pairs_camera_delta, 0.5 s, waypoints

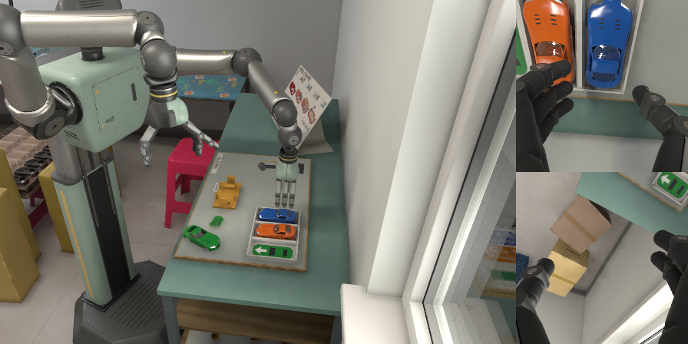R -202 -40 1027, 3 85 52, 92 -23 32, 104, tips 0 -62 145, 23 60 147, 0 60 147, -23 103 129. L 93 83 1459, -3 85 53, 12 -53 84, 63, tips 0 42 144, 23 -39 146, 0 -39 146, -23 -39 146. Base. Camera 995, 2 -83 -55

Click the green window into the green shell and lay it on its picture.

R: position x=+1 y=+1 z=+2 grip=-2 thumb thumb_x=+0 thumb_y=+2 thumb_z=+0 index index_x=+0 index_y=-1 index_z=+0 middle middle_x=+0 middle_y=-1 middle_z=+0 ring ring_x=+0 ring_y=+0 ring_z=+0 | L: position x=+0 y=-2 z=+0 rotation rx=+0.1 ry=+0.3 rz=+0.4 grip=+2 thumb thumb_x=+0 thumb_y=+1 thumb_z=+0 index index_x=+0 index_y=-2 index_z=+0 middle middle_x=+0 middle_y=-2 middle_z=+0 ring ring_x=+0 ring_y=-2 ring_z=+0 | base forward=+0 left=+0 turn_left=+0.0
